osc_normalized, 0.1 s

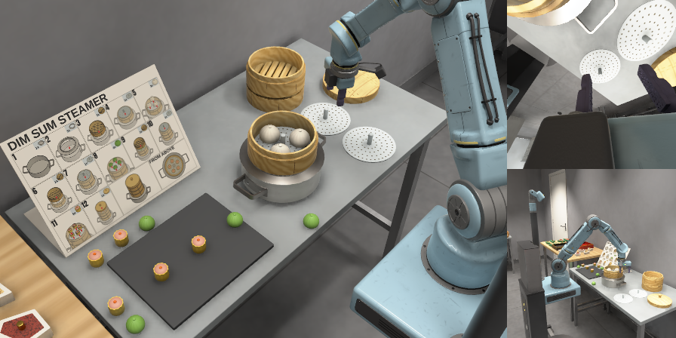R 527 -171 186, 0 0 -100, 86 -50 0, 61. Base. Camera -119 816 1085, 49 -51 -70, -72 -70 1

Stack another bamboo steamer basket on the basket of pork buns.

[0.066, -0.014, -0.006, 0.000, 0.000, 0.000, 0.23, 0.000, 0.000, 0.000]
